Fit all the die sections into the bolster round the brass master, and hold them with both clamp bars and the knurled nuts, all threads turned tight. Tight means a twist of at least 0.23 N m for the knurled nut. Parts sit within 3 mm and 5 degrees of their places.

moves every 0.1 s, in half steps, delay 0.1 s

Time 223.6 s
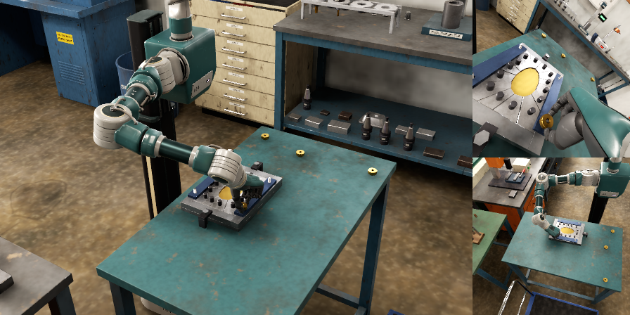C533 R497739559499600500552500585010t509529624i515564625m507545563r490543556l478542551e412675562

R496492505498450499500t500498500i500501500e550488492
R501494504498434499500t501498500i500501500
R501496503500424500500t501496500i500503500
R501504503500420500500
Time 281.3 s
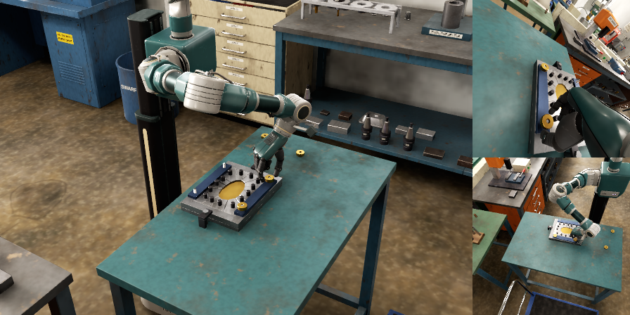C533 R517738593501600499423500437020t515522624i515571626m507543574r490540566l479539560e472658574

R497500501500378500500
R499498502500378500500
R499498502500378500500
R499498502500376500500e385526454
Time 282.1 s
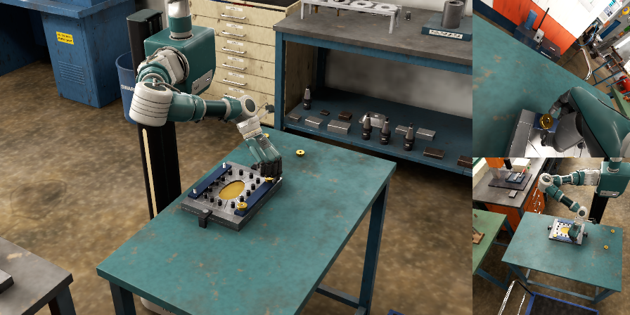C533 R516738593499600500582501443020t515522624i515571626m507543574r490540566l479539560e433661562

R502502501501408498500e417514500
R502504501503420499500
R502502501503430499500
R502500501501456496500e482494502
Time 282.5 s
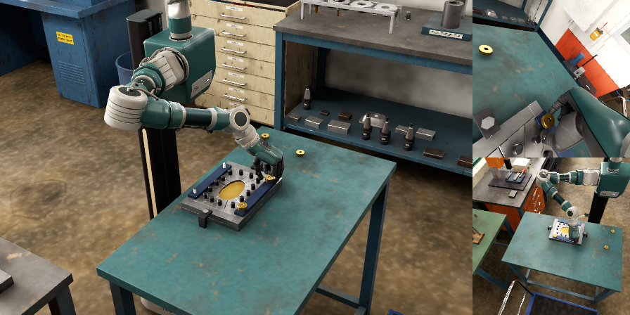C533 R517739593499600499600501494019t515523624i515571626m507543574r490540566l479539560e423662562

R502498501501482496500
R499500502
hold
Rt500502500i500496500
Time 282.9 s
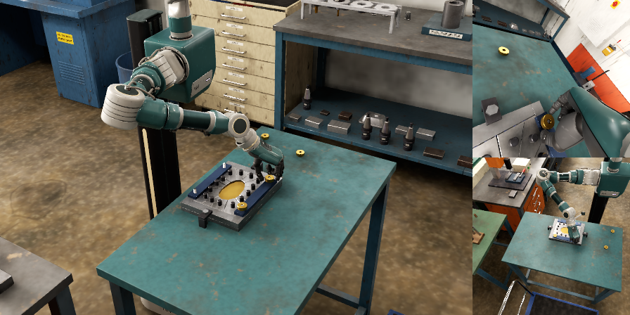C533 R517739593500600500600500507019t515523624i515571626m507543574r490540566l479539560e421661562

R499498502500502500500t500504500i500494500
R499498502499504502500i500494500e494512498
R499498502500514500500t500504500i500494500e494520498
R497500501500528500500t500503500i500499499e497528497
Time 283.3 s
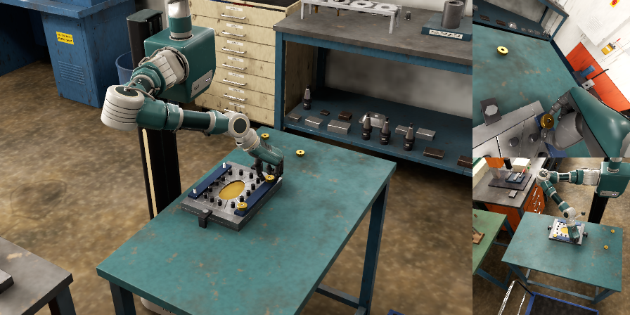C533 R517739593500600500600500505014t515526624i515567626m507543574r490540566l479539560e420662562

R497502503499554502500t501500500i500496499e506540494
R497502503499580502500t501505499i501491498m500500499r500500499l500500499
R499500504498598499500t501509498i502486497m500500497r500500497l501500497
R499498504498610499500t501512497i503484496
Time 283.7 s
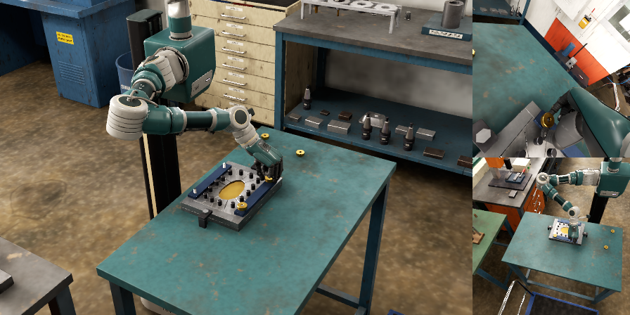C533 R517739593500600500593501463011t515528624i515565626m507543574r490540566l479539559e423668561

R499498504498618499500m500500497r500500497l501501497
R498498506497622501500t502513497i502485496m500500497r500500497l501500497
R498498506497624501500m500500497r500500497
R500498506499626502500t503514496m500500497r500500497l500500498e616490531
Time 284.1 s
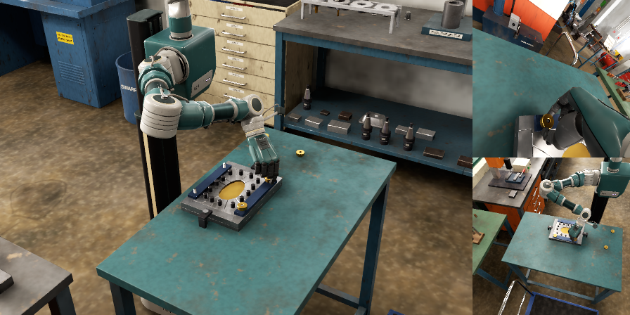C533 R517739593501600500525500403011t514527624i516563626m507543569r490540561l480539555e450669563

R500498506499626502500m500500497r500500497l500500498e610456544
R500498506499626504500e594446546
R502498505499626504500t504513497m500500497r500501498l500501498e571460540
R502498505499626502500e546484527
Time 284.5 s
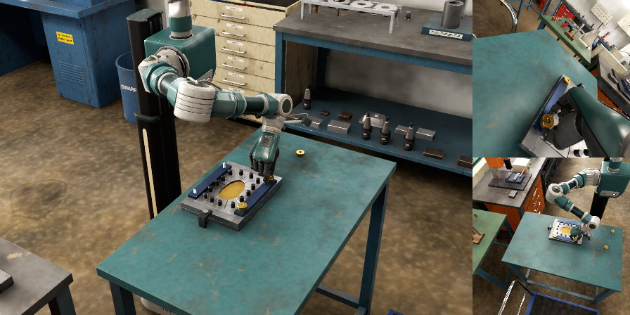C533 R517739593501600499450500413011t514528624i516563626m507543566r491540558l479539553e466662570

R501496503500626500500
R501498503500626500500t504514496i502486495m500501498r499501499l500501499e506518500
R501498503500628500500
R504498501500628500500
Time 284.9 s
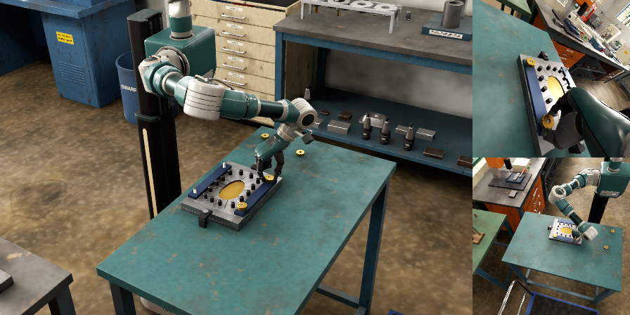C533 R517740593501600498400500495011t514528624i515563626m507544563r490541557l479541551e471663572

R502498501500626500500t504513497m500501499r500501499l500501500
R500496500501626498500
R500496500501628498500
R500496500501628498500
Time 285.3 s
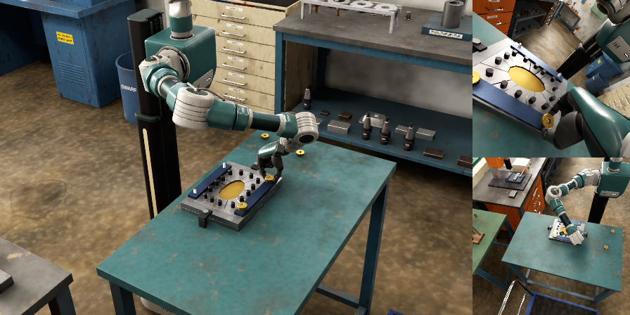C533 R517740593500600498425501566012t514528624i515563625m507545562r490542556l478542551e464666568

R500496500500626500500t505514496i502487496r500501499
R498496499501626498500
R498496499503610499500
R499496502503564499500
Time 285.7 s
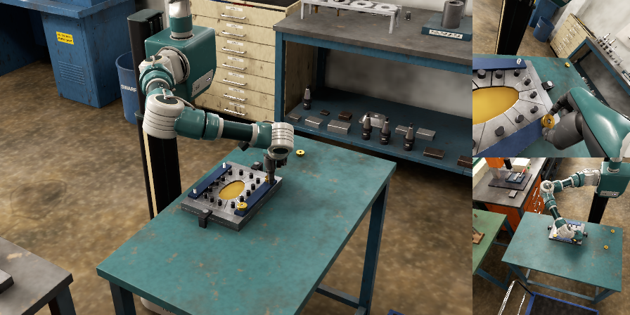C533 R517740593499600499511502599011t513528624i515564626m507545562r490543556l478542551e440669561

R501496503501524498500
Rt508513497
hold
R499496502501506498500e496492501
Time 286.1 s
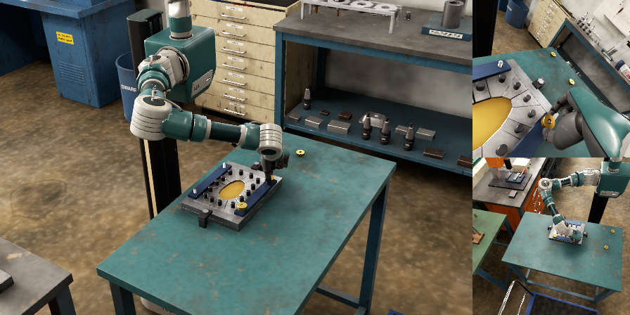C533 R517740593499600499521501598012t513528624i516564626m507545562r490543556l478542551e438669561

R500496500500524500500
R500496500500546500500
R498498499498572499500
R498498499498576499500t509514497
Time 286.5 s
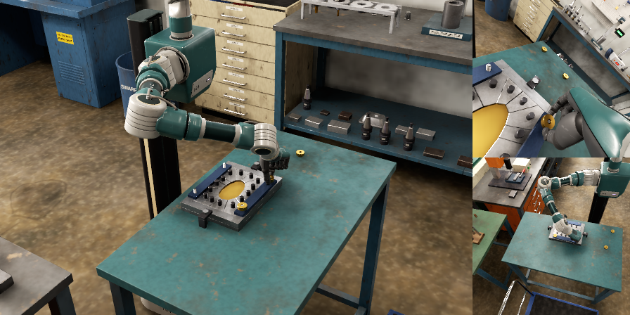C533 R517740593499600499542501591012t513528624i516564626m507545562r490543556l478542551e434667561

R500496500501548498500
hold
R495498507500504500500
hold
